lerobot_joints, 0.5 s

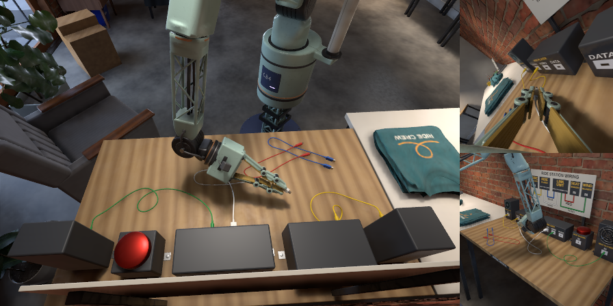R joints -12 61 103 -110 -73 70, 635 441 92, -41 83 -36, 66 0 -75, 10. Torso joints 154. Camera 983 574 770, -40 -42 -82, -71 70 -1
{"j1.pos": -12.0, "j2.pos": 61.2, "j3.pos": 103.0, "j4.pos": -109.6, "j5.pos": -73.3, "j6.pos": 69.5, "grip.pos": 5, "t1.pos": 153.8}

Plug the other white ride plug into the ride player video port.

{"j1.pos": -15.3, "j2.pos": 61.8, "j3.pos": 116.3, "j4.pos": -82.6, "j5.pos": -75.5, "j6.pos": 75.8, "grip.pos": 0, "t1.pos": 153.8}
